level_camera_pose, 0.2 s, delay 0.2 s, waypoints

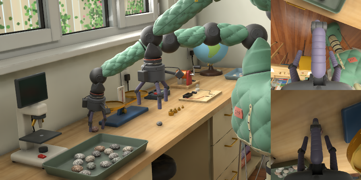R -223 603 1843, -16 98 9, 36 -3 93, 64. L 47 406 1450, 0 100 0, -24 0 97, 102. Camera 1406, -1 23 97, 100 6 0
R444651711484598509536497593064 L512602612500600500476500597102

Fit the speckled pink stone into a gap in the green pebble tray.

R444652711484598509536497593024 L512601612500600500476500597102
